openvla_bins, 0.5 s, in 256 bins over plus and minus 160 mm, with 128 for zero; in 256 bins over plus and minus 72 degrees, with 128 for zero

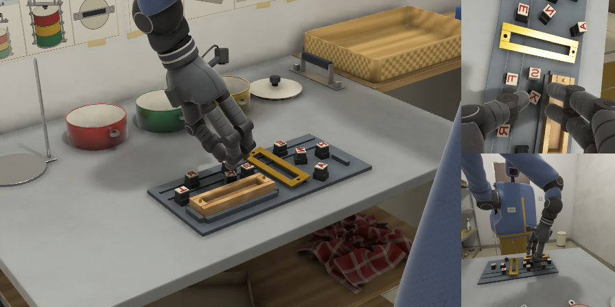R -5 -2 1270, 39 80 45, 62 12 -77, 20, tips 0 -22 177, 15 20 178, -15 20 178. Camera 1465, -2 -89 -45

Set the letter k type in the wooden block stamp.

132 146 139 128 128 128 35 128 128 128 128 128 128 128 128 128
